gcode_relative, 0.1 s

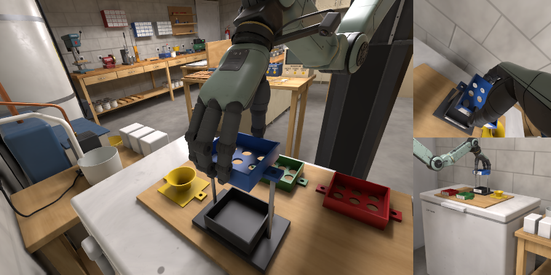R 788 -222 198, 0 0 -100, 99 -14 0, 99, tips 20 -2 149, 27 117 151, 5 116 150, -16 116 146. Camera 1037 -111 373, -72 -51 -46, -53 84 -10

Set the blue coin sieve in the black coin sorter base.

G91 G1 X0.2 Y-0.2 Z-4.1 A-0.1 B-0.7 C-0.5 S84.5
